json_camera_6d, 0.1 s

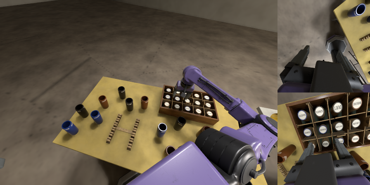R 280 23 717, 4 57 82, 96 20 -18, 72. L -489 244 318, 0 66 75, 87 -36 32, 94. Base. Head -29 49. Camera 702, 0 -66 -75
{"right": {"position": [0.280, 0.023, 0.717], "rotation": [0.267, -0.799, 0.539, 0.963, 0.198, -0.182], "gripper": 0.072}, "left": {"position": [-0.489, 0.244, 0.318], "rotation": [-0.485, -0.655, 0.580, 0.875, -0.364, 0.320], "gripper": 0.094}, "base": [0.000, 0.000, 0.000], "head": [-0.506, 0.850]}

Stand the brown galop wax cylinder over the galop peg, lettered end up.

{"right": {"position": [0.202, 0.020, 0.718], "rotation": [0.265, -0.832, 0.488, 0.963, 0.204, -0.176], "gripper": 0.072}, "left": {"position": [-0.489, 0.244, 0.318], "rotation": [-0.485, -0.655, 0.580, 0.875, -0.365, 0.319], "gripper": 0.094}, "base": [0.000, 0.000, 0.000], "head": [-0.505, 0.850]}
